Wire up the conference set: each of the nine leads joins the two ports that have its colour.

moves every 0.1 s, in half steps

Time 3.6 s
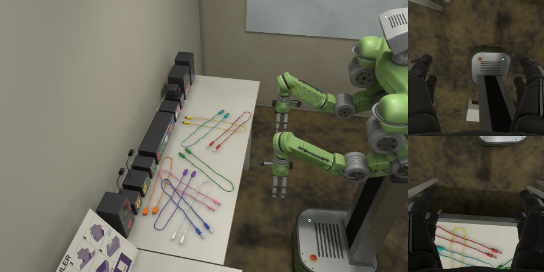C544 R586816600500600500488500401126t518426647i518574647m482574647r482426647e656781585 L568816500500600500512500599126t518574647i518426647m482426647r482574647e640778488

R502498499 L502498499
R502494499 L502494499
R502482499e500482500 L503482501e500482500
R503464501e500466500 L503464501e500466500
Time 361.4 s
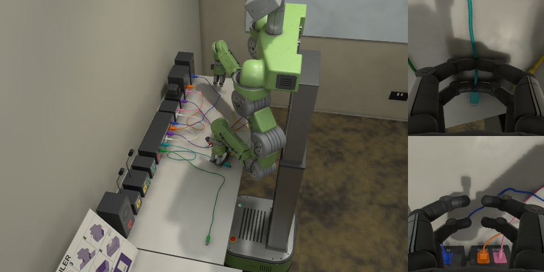C544 R511831707500600500477500403014t519485631i518515631m482515631r482485631e545781640 L507850563500600500562500578000t519507632i518493632m482491630r482507630e547784497

Lt500494495i500512493m500508496r500492496
L501496497t500496497i500509495m500505498r500495498
L501488497
L501476497
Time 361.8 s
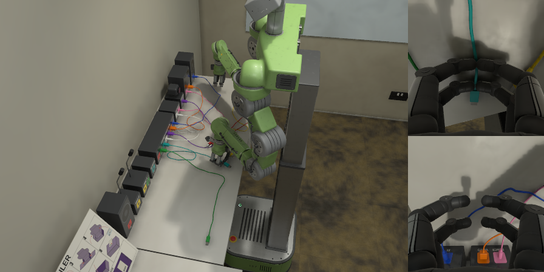C544 R511831708500600500477500403014t519485631i518515631m482515631r482485631e545781640 L507849563500600500562500578000t519507632i518493632m482491631r482507631e547784497

L502466499
L502472499
L500486500
hold
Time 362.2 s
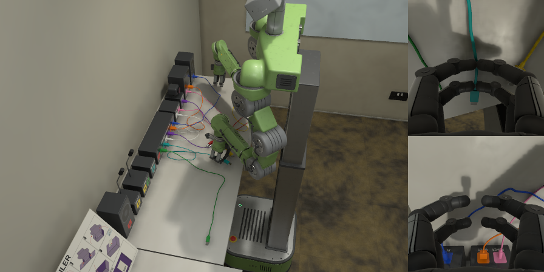C544 R511831707500600500477500403014t519485631i518515631m482515631r482485631e545781640 L507844563500600500562500578000t519507632i518493632m482491631r482507631e547783497

hold
L493472495500498500500
L482448492500488500500
L464442481500456500500
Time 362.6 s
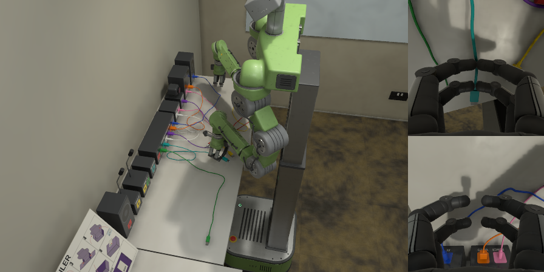C544 R511831707500600500477500403014t519485631i518515631m482515631r482485631e545781640 L504837562500600500556500583000t519507632i518493632m482491631r482507631e548782498

L446448473499424498500
L436468467499408498500
L432488465499404498500
L431498467499404498500
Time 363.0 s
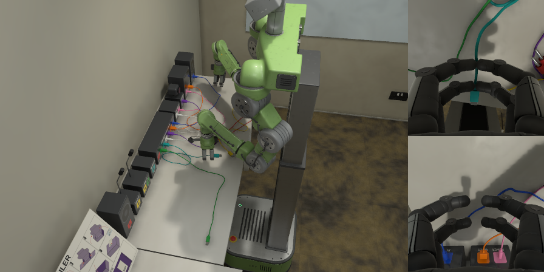C544 R511831708500600500477500403014t519485631i518515631m482515631r482485631e545781640 L490831555502600501491500600000t519507632i518493632m482491631r482507631e548782506

L432500469499406498500
L432500472499406498500
L432498476500406500500
L434500480500404500500
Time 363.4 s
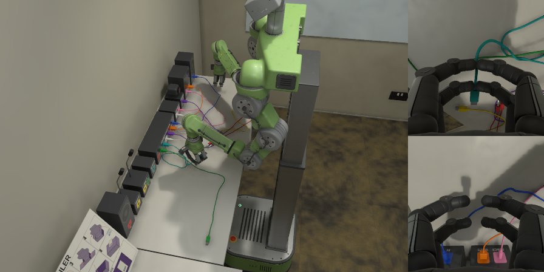C544 R511831708500600500477500403014t519485631i518515631m482515631r482485631e545781640 L475831550502600502428500569000t519507632i518493632m482491631r482507631e541785514

L435500481500406500500
L437498482500406500500
L442498482501406502500
L451500482501406502500
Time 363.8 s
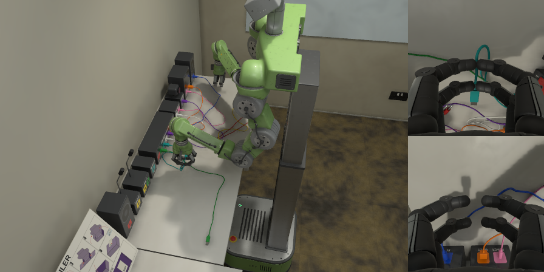C544 R511831708500600500477500403014t519485631i518515631m482515631r482485631e545781639 L463831547501600504401500514000t519507632i518493632m482491631r482507631e532787518

L455498481501404502500
L462498480501404502500
L463500479504404503500
L468500479502406503500
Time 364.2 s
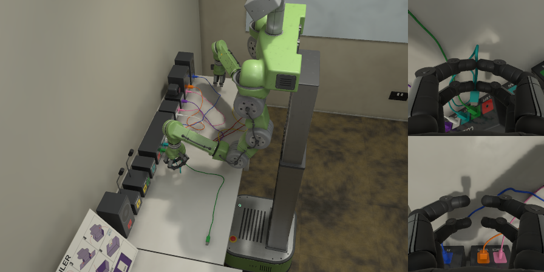C544 R511831708500600500477500403014t519485631i518515631m482515631r482485631e545781639 L452832543497600505421500438000t519507632i518493632m482491631r482507631e526790519

L470502480501406502500
L474518482501406502500
L475534489501412502500
L477544497501442502500
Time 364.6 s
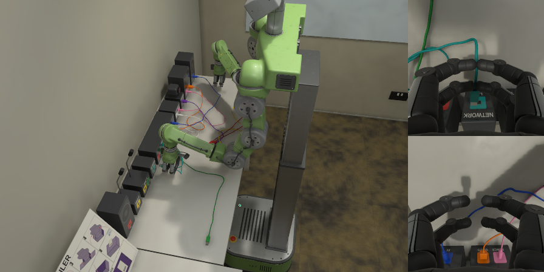C544 R511831707500600500477500403014t519485631i518515631m482515631r482485631e545781639 L446837540494600502475500403000t519507632i518493632m482491631r482507631e523792520

L480544502501476502500
L489528501
L499508498501498502500
hold
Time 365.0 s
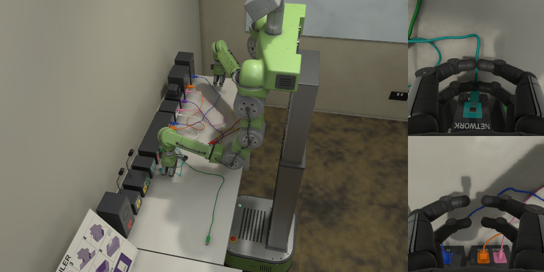C544 R511831708500600500477500403014t519485631i518515631m482515631r482485631e545781639 L444842541493600502481500402000t519507632i518493632m482491631r482507631e522792520

hold
hold
hold
L489496501498502497500
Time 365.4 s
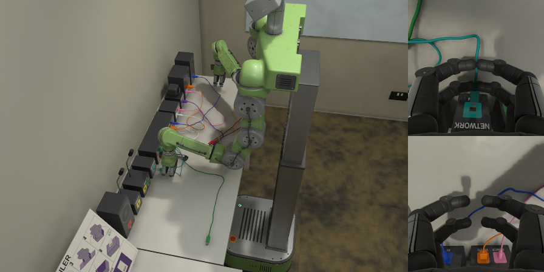C544 R511831707500600500477500403014t519485631i518515631m482515631r482485631e545781639 L444842541493600502481500402000t519507632i518493632m482491631r482507631e522793520

L480492505498502492500
L480492505
L486498503
L491504500
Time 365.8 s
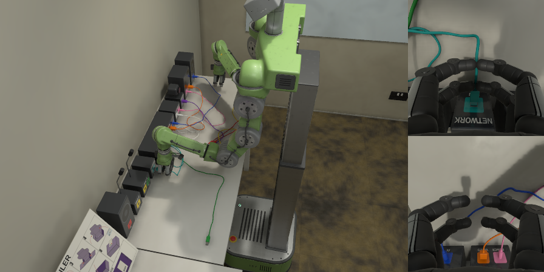C544 R511832708500600500477500403014t519485631i518515631m482515631r482485631e545781639 L440841542497600501480500402000t519507632i518493632m482491631r482507631e516791522

L491504500
L491502500
L489498501
L487496501
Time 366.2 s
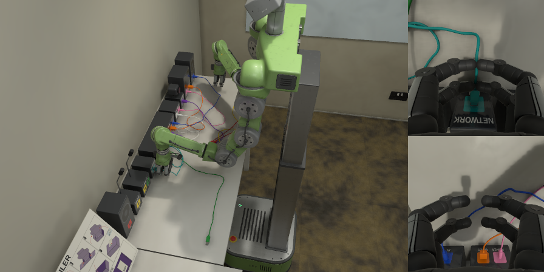C544 R511831707500600500477500403014t519485631i518515631m482515631r482485631e545781639 L438842543497600501480500402000t519507632i518493632m482491631r482507631e514791522

L487496501
L489498501m500506497
Lt500494496i500510494m500507496r500493496
Lm500508496
Lt500493496i500511493m500509495r500491495
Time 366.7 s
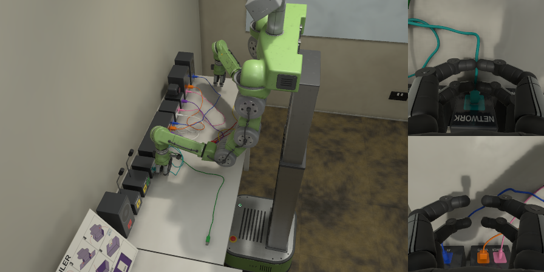C544 R511831707500600500477500403014t519485631i518515631m482515631r482485631e545781640 L437842543497600501480500402000t519507632i518493632m482491631r482507631e513790523

Lt500493495i500512492r500491494
L486496499t500492495i500513492m500510494r500490494
L478496501t500492494i500514491m500511493r500489493
L471494502t500491494m500512493r500488493
L466492505i500515490r500488492
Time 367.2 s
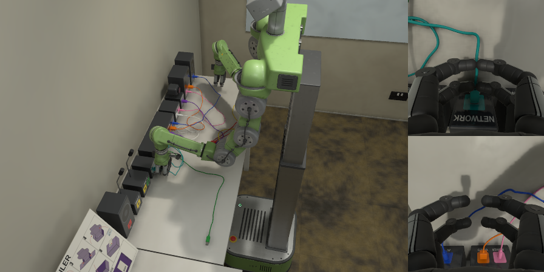C544 R511831707499600500477500403014t519485631i518515631m482515631r482485631e545781640 L436842543497600501480500402000t519507631i518493632m482491631r482507631e511790523

Lt500490493i500516490m500513492r500487492
L474496503i500517489m500514492
Lt500489492i500517488m500515491r500485491
Li500518487r500484490
Lt500488492i500519487m500516490
Lt500488491i500519486m500517489r500483489
L471496502t500487491i500520486
Lt500487490i500521485m500518488r500482488
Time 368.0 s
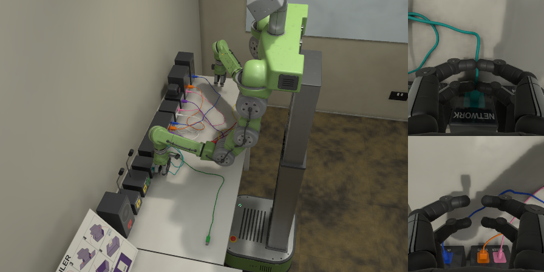C544 R512831707499600501477500403014t519485631i518515631m482515631r482485631e545781640 L436841543497600501480500402000t519507631i518493632m482491630r482508630e510790523

Lt500486490i500521484m500519488r500481487
L479496503i500522484m500519487r500480487
L487496501t500485489i500523483m500520486r500480486
L490496499i500523482r500479485
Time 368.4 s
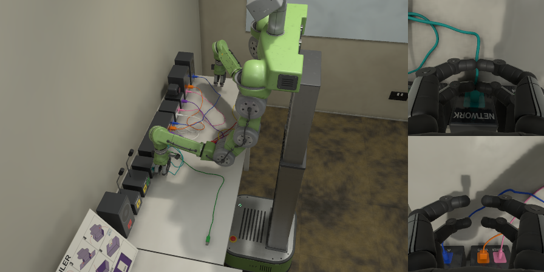C544 R511831707500600500477500403014t519485631i518515631m482515631r482485631e545781640 L436841543496600501480500402000t519507631i518493632m482491630r482508630e511790523

L495496498t500484488i500524481m500521485r500478484
L495496498m500522484
Lt500484487i500525480r500477483
Lt500483487i500526479m500523483r500477482
Lm500524482r500476481
Lt499483486
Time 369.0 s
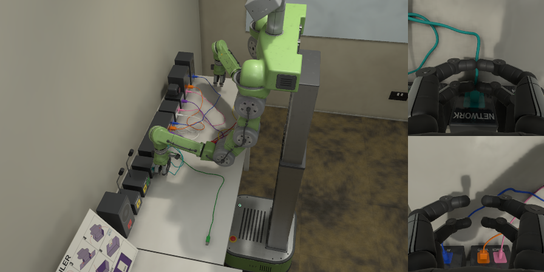C544 R511831708500600500477500403014t519485631i518515631m482515631r482485631e545781640 L436841543497600501480500402000t519507631i518493632m482491630r482507630e511790523

Lt499488490i500519484m500518487r500483487
Lt500499496i500504494m500505496r500496496
Lt500507499i500493498m500495500r500506500
Lt500508499i500491499m500493500r500508500
Lt500509501i500490501m500493501r500509501
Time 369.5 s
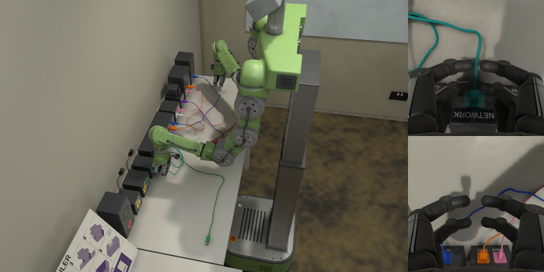C544 R511831707500600500477500403014t519485631i518515631m482515631r482485631e545781640 L435841543496600501480500402010t518513630i518487630m482487630r482513630e511790523

L497498499t500504501i500495501m500494501r500507501
Lt500500501r500502501
Li500501500m500495501r500499500
Lt500499500m500496502
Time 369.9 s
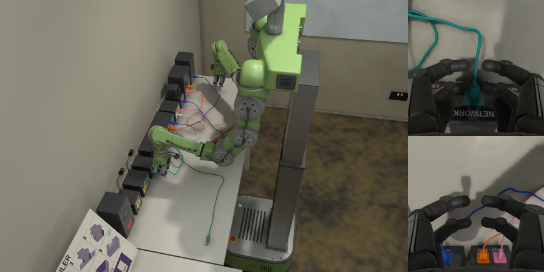C544 R511831707500600500477500403014t519485631i518515631m482515631r482485631e545781639 L435841543496600501480500402015t518515631i518484630m482483630r482516631e511790523

L503496498m500500501
L510474497m500502500
L520452498500498500500m500503499
L543448520499488498500
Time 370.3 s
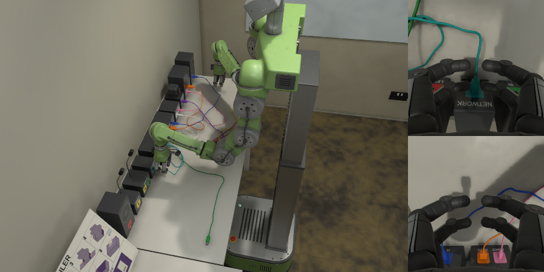C544 R511831707500600500477500403014t519485631i518515631m482515631r482485631e545781639 L438834543496600501482500402014t518515631i518485630m482484631r482515631e512790523

L567458543499478494500
L577476560500472491500
L581492572500470491500
L580500574501468490500
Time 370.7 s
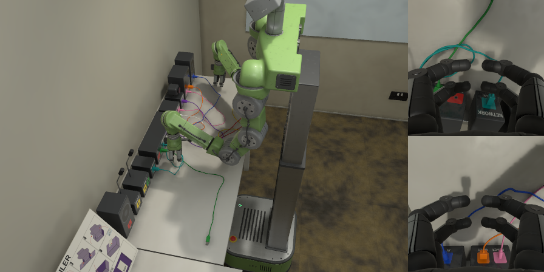C544 R511831708500600500477500403014t519485631i518515631m482515631r482485631e545781639 L452830555500600499500499400014t518515631i518485630m482485630r482515631e519790524

L581500576503464489500
Re500502500 L581500576502462487500e520492507
L580500574502462487500
L579498575505460488500
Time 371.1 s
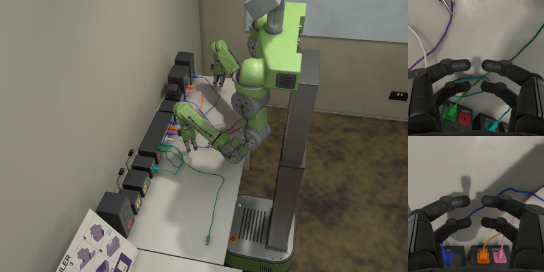C544 R511831708500600500477500403014t519485631i518515631m482515631r482485631e545781639 L470830572508600501527499404014t518515631i518485630m482485630r482515631e524789526

Re500492500 L579498575506460490500
L579498575506462490500
L579498575508462489500
L578498573509462491500
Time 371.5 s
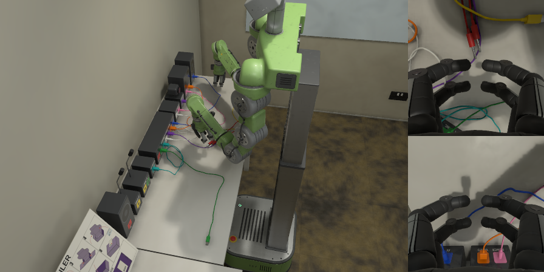C544 R511831708500600500477500403014t519485631i518515631m482515631r482485631e545780639 L486830588513599508553500415014t518515631i518485630m482485630r482515631e526792528

L578498573509464491500
L579498575507466492500
L577504572508468493500
L564526558508472493500
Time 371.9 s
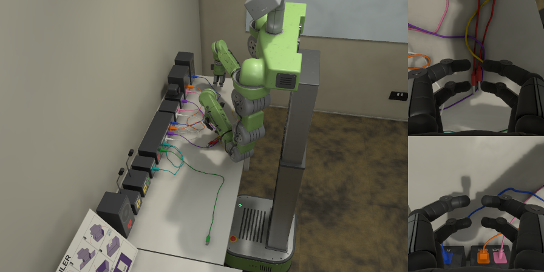C544 R511831708500600500477500403014t519485631i518515631m482515631r482485631e545780639 L505831606515597517574500433014t518515631i518485630m482485630r482515631e528793530

L547548540508478493500
L526558518505488497500
L506552499
L498532492
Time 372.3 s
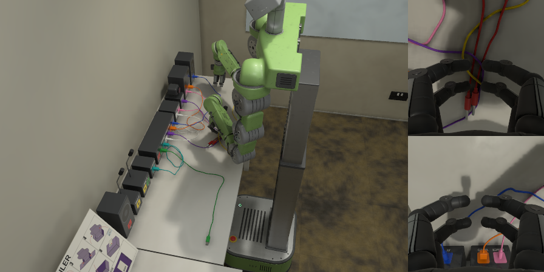C544 R511831708500600500477500403014t519485631i518515631m482515631r482485631e545780639 L509841610515597519579500439014t518515631i518485630m482485630r482515631e530794528

hold
hold
L502500499
L501500497
L495504487502508499500
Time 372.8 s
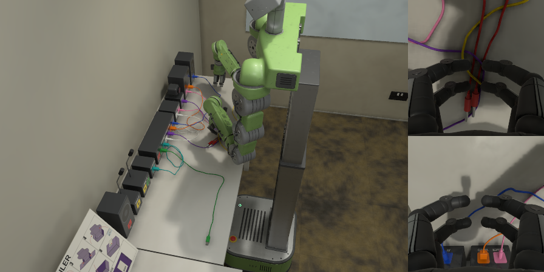C544 R511831708500600500477500403014t519485631i518515631m482515631r482485631e545780639 L509842609516597520579500438014t518515631i518485630m482485630r482515631e531794527

L490510478502514499500
L491516475500514500500
L494520481500510500500
L496520489500506500500
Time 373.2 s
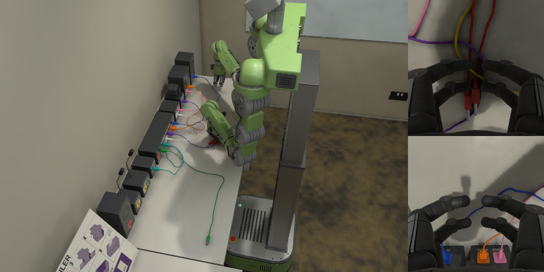C544 R511831707500600500477500403014t519485631i518515631m482515631r482485631e545780639 L507846605518597519573500432014t518515631i518485630m482485630r482515631e531795525

L499518494
L501512497
hold
Lm500500501
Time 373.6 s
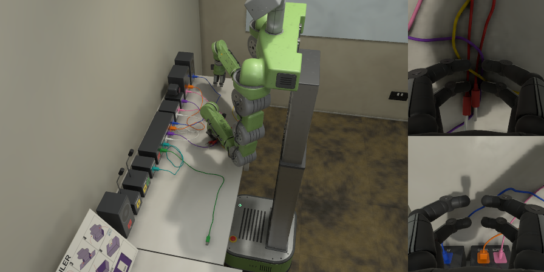C544 R511831708500600500477500403014t519485631i518515631m482515631r482485631e545780639 L506849604518597519572500431014t518515631i518485630m482485630r482515631e531795525

hold
Lt500499500i500501500r500499500
Lt500495500i500505500m500505500r500495500
hold
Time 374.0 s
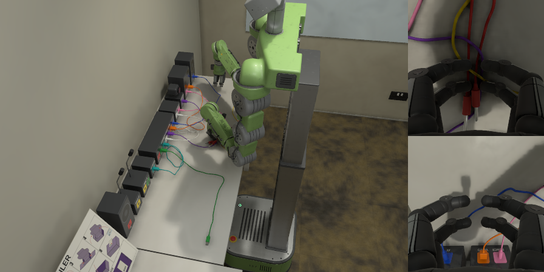C544 R511831708500600500477500403014t519485631i518515631m482515631r482485631e545780639 L506848604518597519572500431009t518512631i518487630m482487630r482513631e531795525

Lt500496500i500505500r500495500
Lt500496500i500505500m500505500r500495500
Li500505500r500495500
Lt500496500i500505500m500500501r500495500
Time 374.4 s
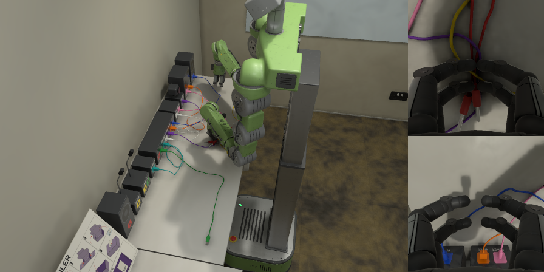C544 R511831708500600500477500403014t519485631i518515631m482515631r482485631e545780639 L506848604518597519572500431000t518508631i518493631m482491631r482509631e531795525

Lt500496500i500505500m500499500r500494499
Lt500496500i500505500r500494499
Lt500495499i500506499r500494499
Lt500494499i500506499r500497499
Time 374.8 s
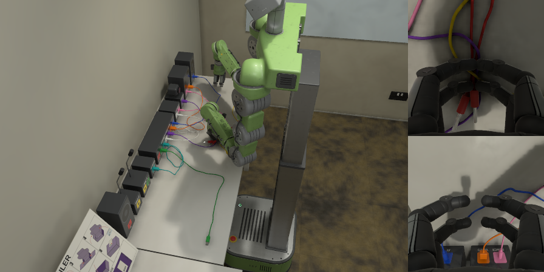C544 R511831708500600500477500403014t519485631i518515631m482515631r482485631e545780639 L506848604518597519572500431000t518506632i518494633m482489631r482506632e531795525

Lt500498498i500504498m500502500
Lt500495496i500509494m500507497r500493496
Lt500495495
hold
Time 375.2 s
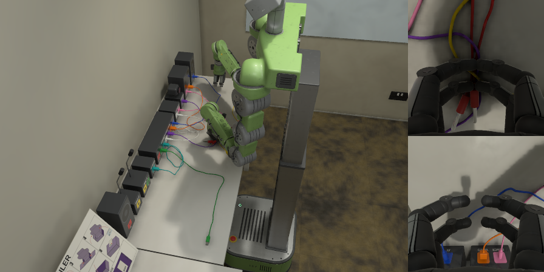C544 R511831708500600500477500403014t519485631i518515631m482515631r482485631e545780639 L506848604518597519572500431000t518506632i518495632m482489630r482506631e531795525

L501494497t500494496i500509495m500507497r500492496
L501486497i500510494m500508496r500491495
L502474499t500493496i500511494m500509496r500491495
L502466499t500492495i500512493m500510495r500490494
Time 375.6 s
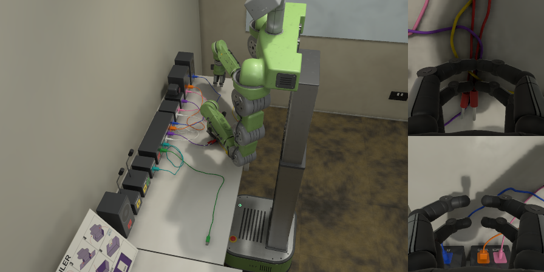C544 R511831708500600500477500403014t519485631i518515631m482515631r482485631e545780639 L506845604518597519572500431000t518506632i518495632m482489631r482506631e531795525

L502472499m500511494r500489493
Li500513492r500489493
Lt500491494i500514491m500512493r500488492
L501498497m500513492r500487491
Lt500490493i500515490r500486491
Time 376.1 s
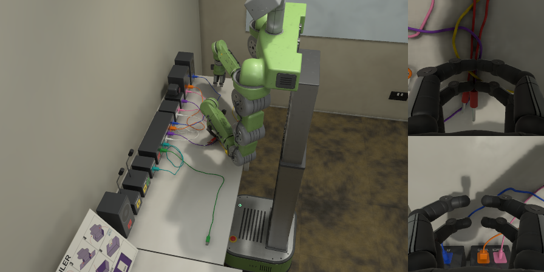C544 R511831708500600500477500403014t519485631i518515631m482515631r482485631e545780639 L506842604518597519572500431000t518505632i518495632m482490631r482505631e531795525

Li500516489m500514491r500485490
Lt500489492i500517488m500515490
L495490480m500516490r500484489
L489476456500504500500t500488491i500518487m500517489r500483488
L482464430500514500500i500519487
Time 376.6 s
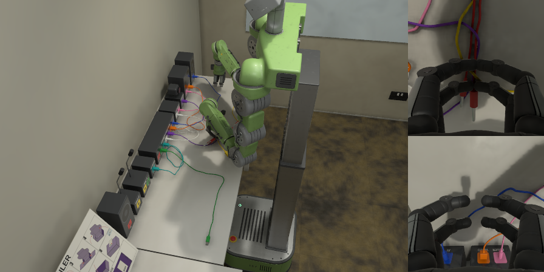C544 R511832708500600500477500403014t519485631i518515631m482515631r482485631e545780639 L505840600518597519572500430000t518505631i518495632m482489631r482505631e532795523

L475454413500528500500t500487491i500520486m500518488r500482487
L464458406498540501500t500487490i500520485m500519487r500481486
L450466411498546501500t500486490i500521485
L432480423498550501500t500486489i500521484m500520486r500480485
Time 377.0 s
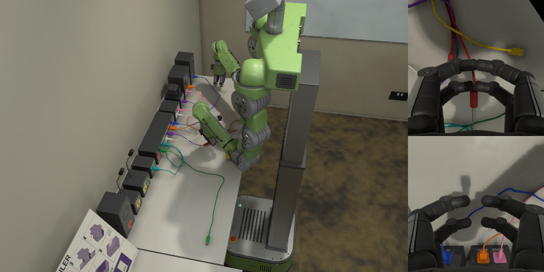C544 R511831707500600500477500403014t519485631i518515631m482515631r482485631e545780639 L497831581522597514551501414000t518505631i518495631m482489631r482505631e533794519

L417492434498552501500i500522483m500521485r500479484
L410498438498554501500t500485489
L408500437498554501500t500485488i500523482m500522484r500478482
L406500438497552504500t500484488i500524482m500523484
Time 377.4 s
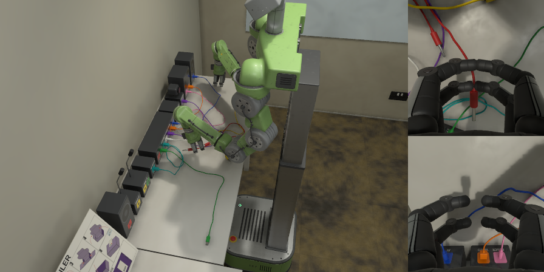C544 R511831708500600500477500403014t519485631i518515631m482515631r482485631e545780639 L480830570526596506519501402000t518505631i518495631m482489631r482505631e525784523

L402504440497550504500t500484487i500524481m500523483r500477481
L404522460499544503500t500483487i500525480m500524482r500476480
L408542483499538503500
L424546499499526503500t500483486i500526479m500525481r500475479
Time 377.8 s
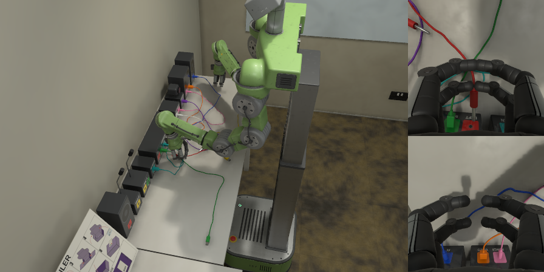C544 R511831707500600500477500403014t519485631i518515631m482515631r482485631e545780639 L457835560525597496482500402000t518505631i518495631m482489631r482505631e511780529

L444538506t500482486
L471522505
L491506500
hold
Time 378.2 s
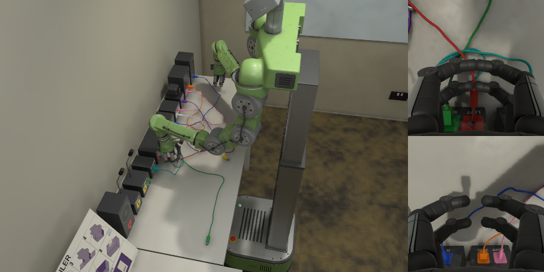C544 R511832708500600500477500403014t519485631i518515631m482515631r482485631e545780639 L449841561525597494477500403000t518505631i518495631m482489631r482505631e504781531

hold
hold
L499500498
hold
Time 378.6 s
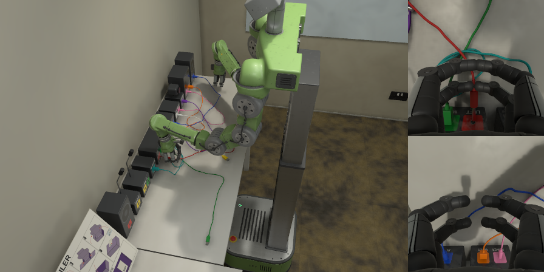C544 R511831707500600500477500403014t519485631i518515631m482515631r482485631e545780639 L450841561524597494477500403000t518505631i518495631m482489631r482505631e504781531

L502494499
L504488500
L502492499
L495500498
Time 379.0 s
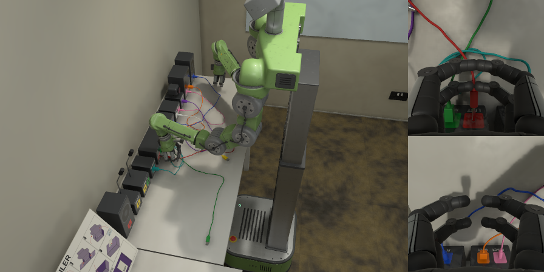C544 R511831708500600500477500403014t519485631i518515631m482515631r482485631e545780639 L450839561524597494477500403000t518505631i518495631m482489631r482505631e505781531

L491502500
L489500501
L489500501
L490498499m500525481
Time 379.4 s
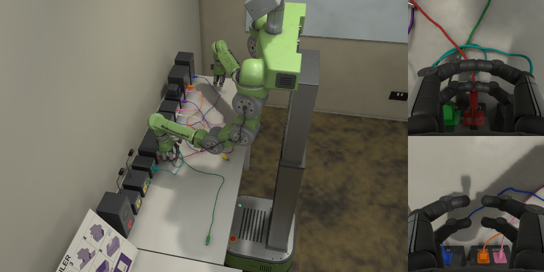C544 R511831708500600500477500403014t519485631i518515631m482515631r482485631e545780639 L447840562524597494477500403000t518505631i518495631m482490631r482505631e502780532

L495498498
hold
hold
hold
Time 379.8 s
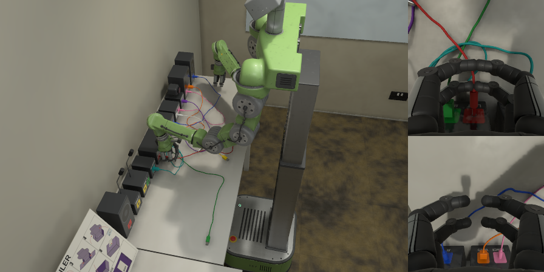C544 R511831707500600500477500403014t519485631i518515631m482515631r482485631e545780639 L447840562524597494477500403000t518505631i518495631m482490631r482505631e501780533

hold
L490494499
L484492500
L479492500
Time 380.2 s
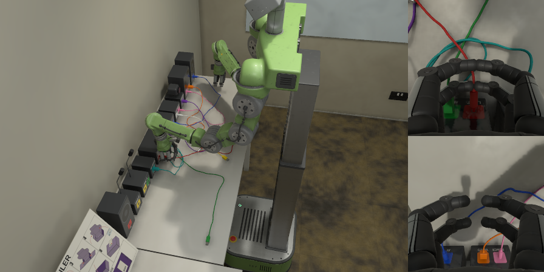C544 R511831708500600500477500403014t519485631i518515631m482515631r482485631e545780639 L445839562525597494477500403000t518505631i518495631m482490631r482505631e500779533

L482496501
L482496501
hold
hold
